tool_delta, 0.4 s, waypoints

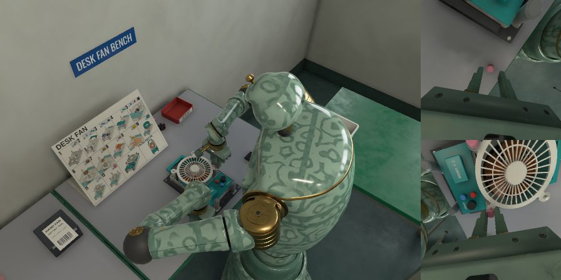R 22 1128 847, 0 100 1, -77 -1 64, 17. L -44 1184 607, 0 100 0, 91 0 -42, 34. Base. Camera 1231, 0 76 65, 100 0 0

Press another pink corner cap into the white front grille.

R502501500500500502492 L498500511500500499500 B500500501
